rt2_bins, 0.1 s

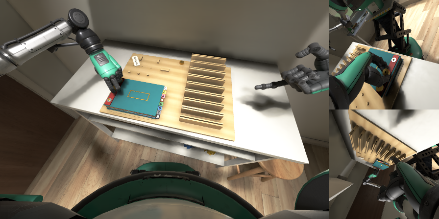R 401 -306 238, 32 91 27, -7 31 -95, 56, tips 17 21 106, 26 143 97, 6 40 64, -10 38 59, -21 38 54. L 448 222 69, -1 0 -100, 75 67 0, 16, tips 16 -31 124, 25 -62 126, 6 -61 125, -10 -43 56, -22 -41 51. Base. Head 1 52. Camera 131 1 447, 49 1 -87, 2 -100 0

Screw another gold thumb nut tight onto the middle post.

0 128 128 128 128 128 128 108 128 128 128 128 128 128 128 128 128 128 128 128 128 128 128 128 128 128 128 128 139 249 128 132 129 129 125 129 128 126 129 128 128 128 128 128 128 128 128 128 128 128
